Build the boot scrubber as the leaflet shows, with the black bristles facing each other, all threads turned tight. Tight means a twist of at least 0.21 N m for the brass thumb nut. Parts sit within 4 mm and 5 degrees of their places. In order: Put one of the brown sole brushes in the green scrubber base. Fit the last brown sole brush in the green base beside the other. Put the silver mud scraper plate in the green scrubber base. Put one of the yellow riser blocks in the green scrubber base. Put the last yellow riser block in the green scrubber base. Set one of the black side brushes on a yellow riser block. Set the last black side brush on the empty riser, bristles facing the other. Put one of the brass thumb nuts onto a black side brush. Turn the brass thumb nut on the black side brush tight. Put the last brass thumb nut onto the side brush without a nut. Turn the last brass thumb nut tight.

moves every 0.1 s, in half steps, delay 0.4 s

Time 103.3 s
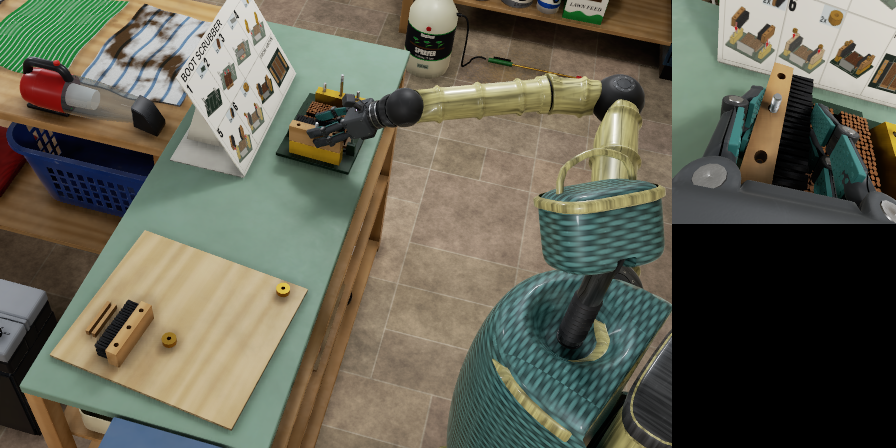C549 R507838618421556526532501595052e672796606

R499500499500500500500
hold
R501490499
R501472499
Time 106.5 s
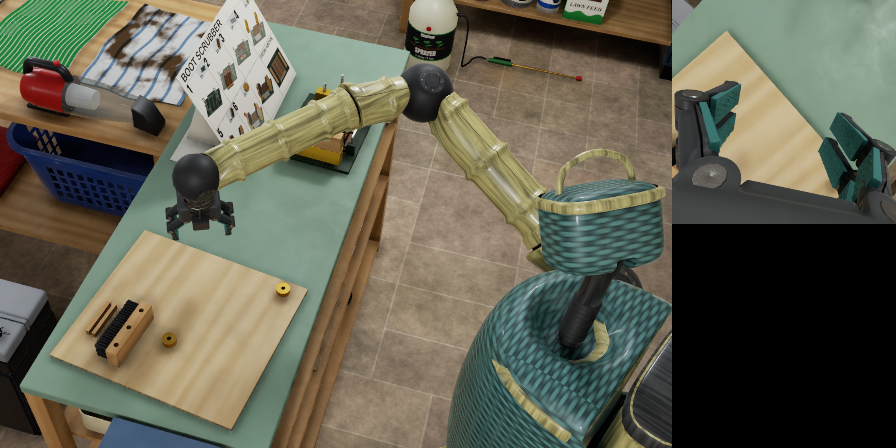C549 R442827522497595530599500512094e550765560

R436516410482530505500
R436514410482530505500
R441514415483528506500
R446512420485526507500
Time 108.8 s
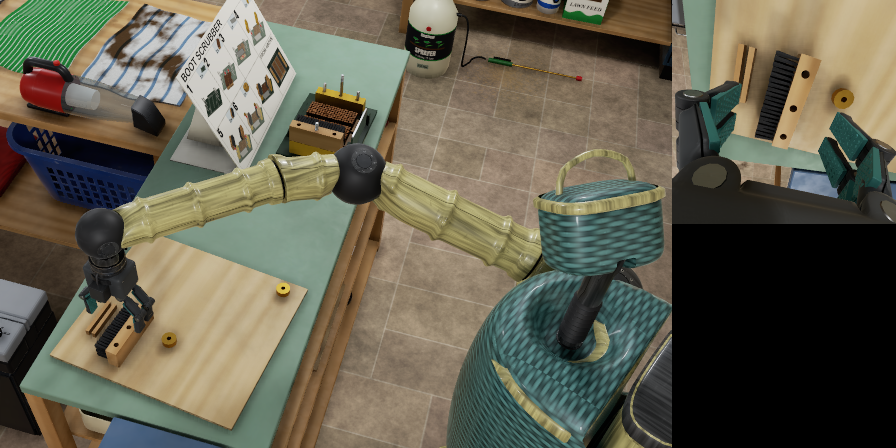C549 R411837478500600500592500461079e522782524

R500528500
R501520499
hold
R500502500
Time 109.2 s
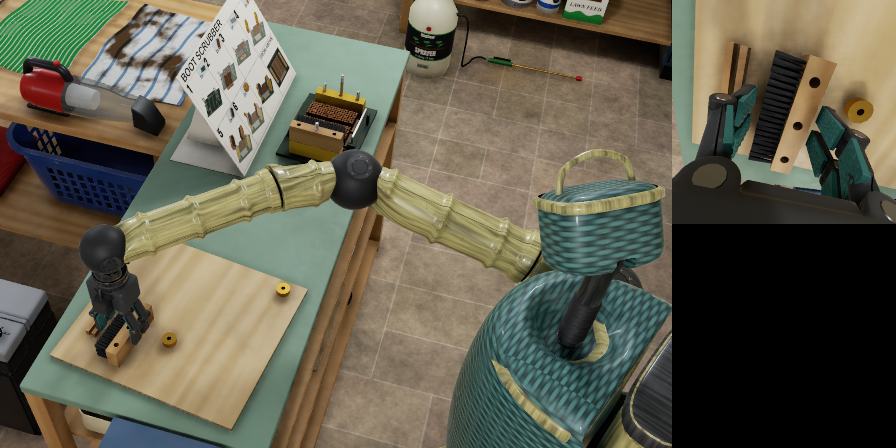C549 R410847478500600500592500461066e521787525

hold
R500500500500500500460
R501500499500500500460
R501500499500500500460
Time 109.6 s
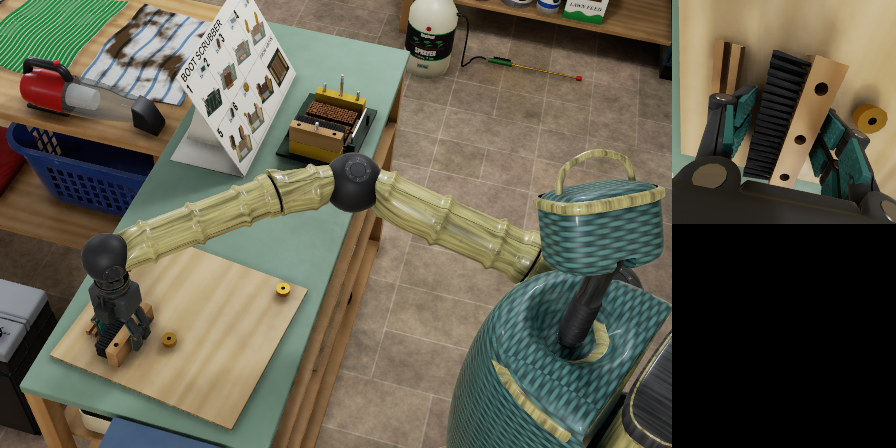C549 R410851478500600500592500461066e521789526

R500500500500500500490
R500492500500500500490
R500482500500500500490
R500466500
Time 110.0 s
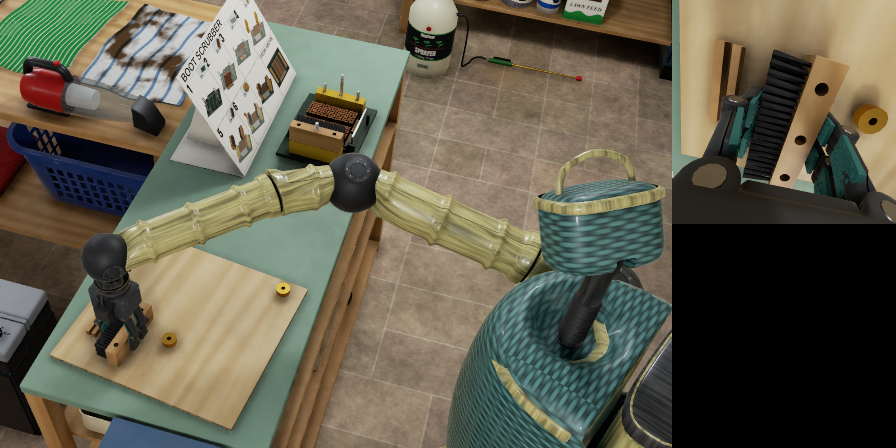C549 R410851478500600500592500461052e521789526

R501454499
R500446500
R500444500
R500448500
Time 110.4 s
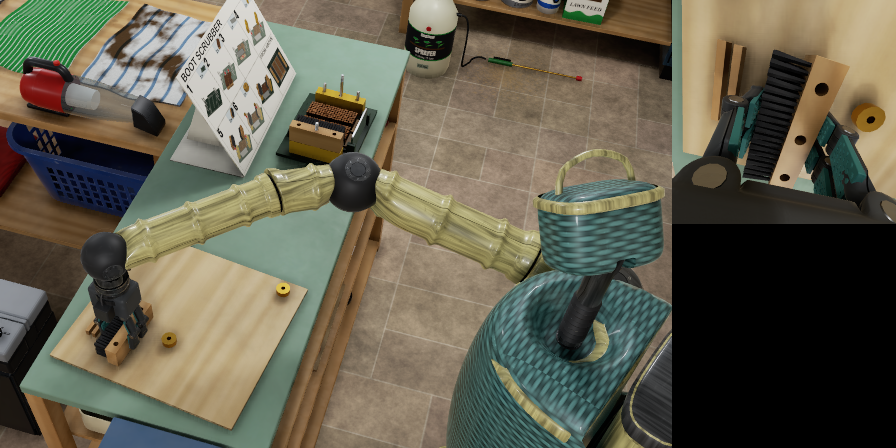C549 R410849478500600500592500461052e521787525

R501462499
R501480499
R500492500
hold
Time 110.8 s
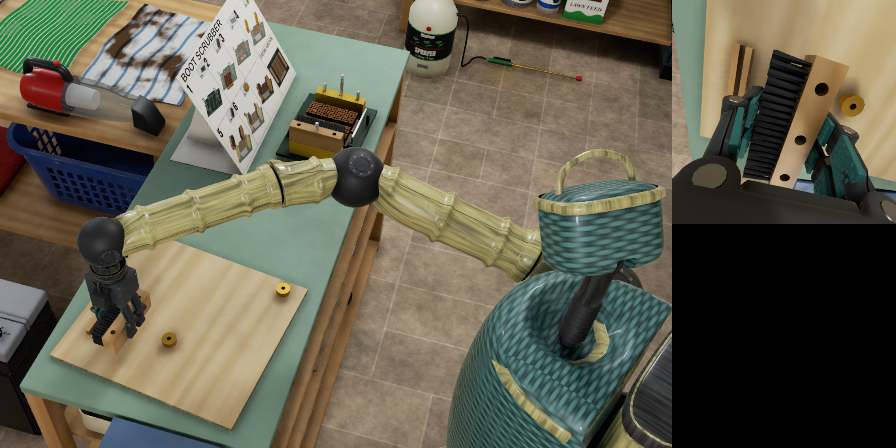C549 R410838478500600500592500461052e522782523

hold
hold
R512496517500496500500
R523494539500490500500
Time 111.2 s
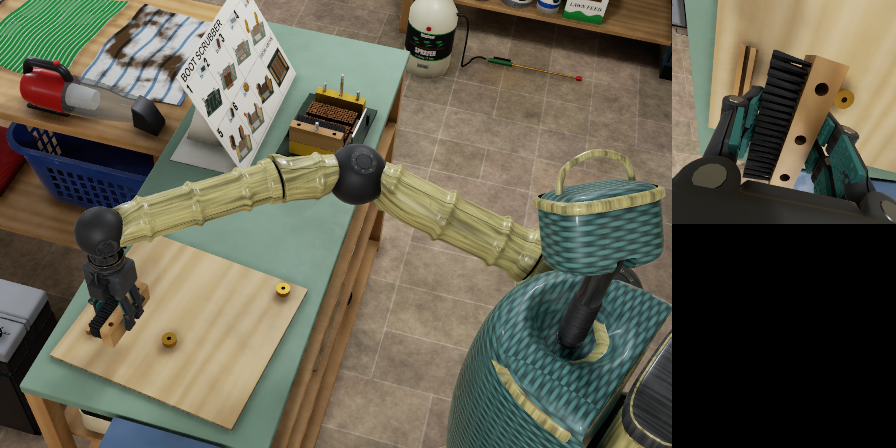C549 R410834478500600500592500461052e522780523

R539488566499482499500e534496574
R551486583499478499500
R555486592499476499500
R557484594499476499500
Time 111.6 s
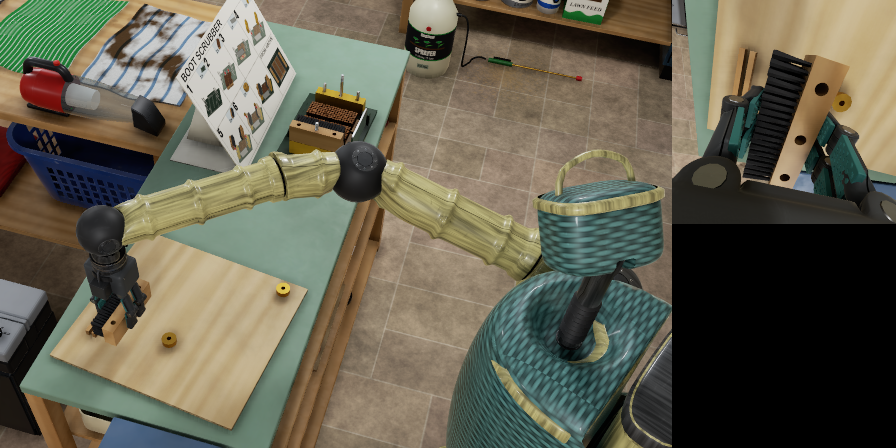C549 R413833482500600501594501465052e524779528

R559484594501474499500
R558486592501474499500
R557486594500476497500
R557486594500476497500e562506574
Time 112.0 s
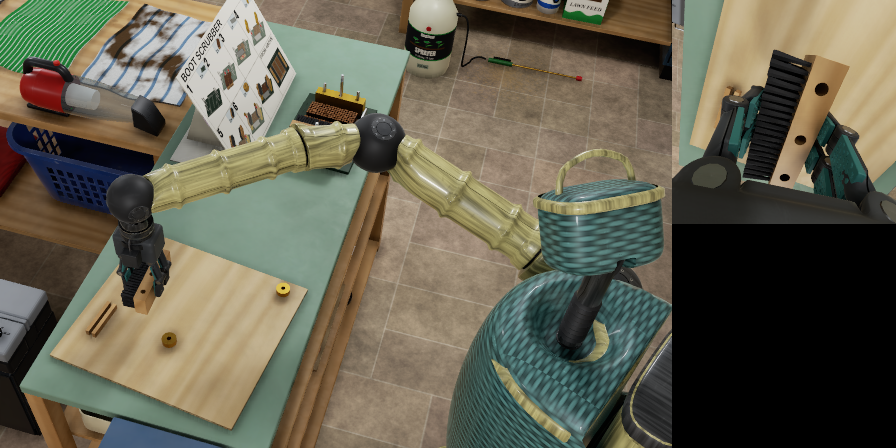C549 R424831501499600500598501482052e535777548

R558486595499474499500e566504573
R558486595500474497500e563502564
R558484595501474499500
R557486594501476499500
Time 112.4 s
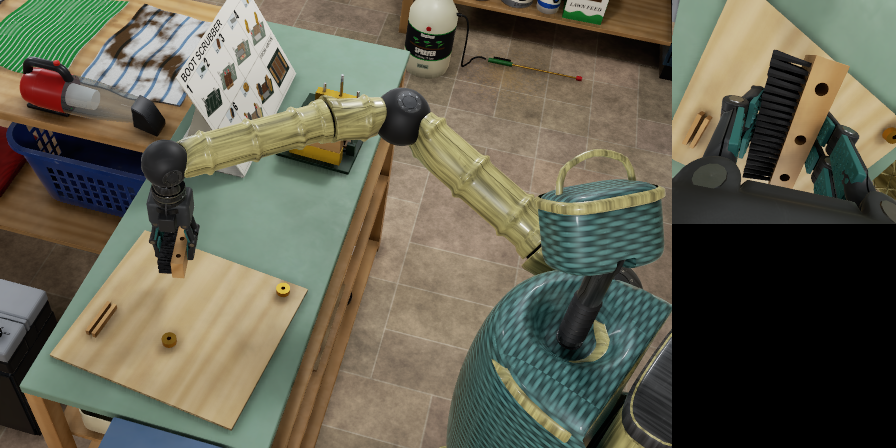C549 R436828521499600500600500500052e548777565

R558486592500476500500
R558484592500474500500
R557484594501474499500e564508546
R555486592500476497500
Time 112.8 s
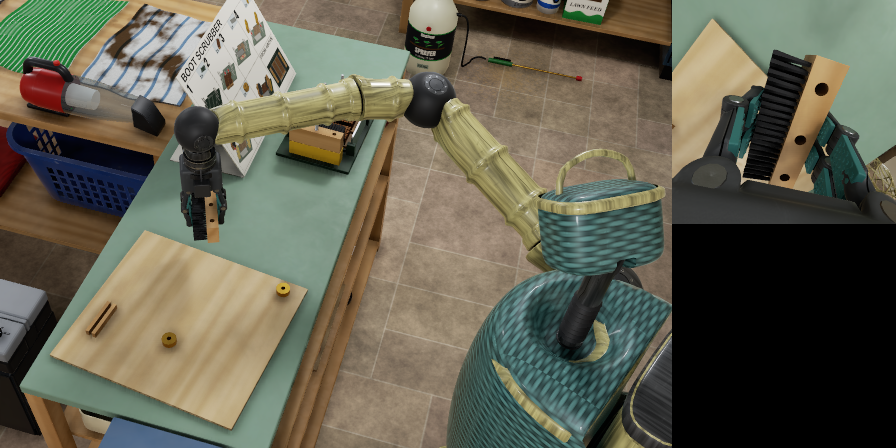C549 R447826539500600500598500518052e559777576

R555488592500476497500
R558488592501476499500
R557488594501474499500
R557490594500474500500e563516533
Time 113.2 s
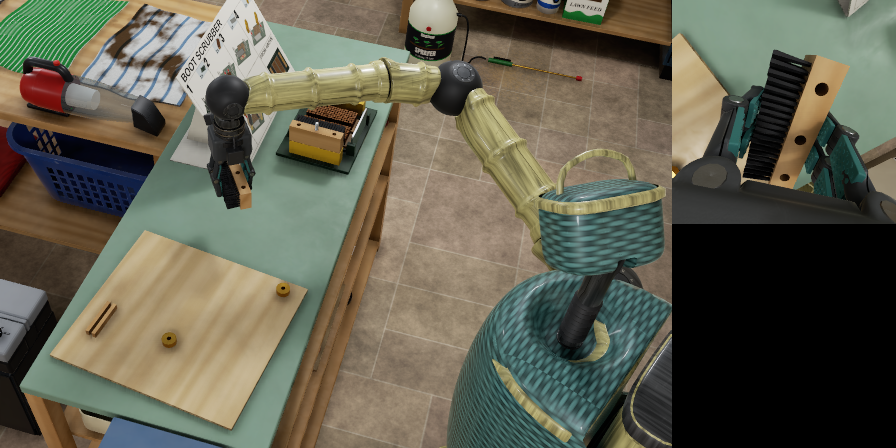C549 R460823560499600500593500536052e574777587

R557492594500476500500
R559494594501476499500
R557492591501476499500
R554494591501474499500
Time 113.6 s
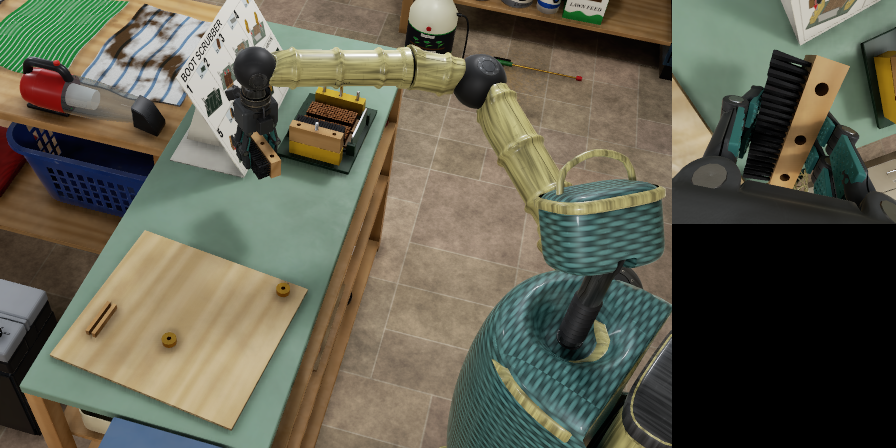C549 R472820580500600500585500553052e588778595

R557498594500474500500
R558498595500476500500e551520519
R558498592501476499500
R555498592501476499500
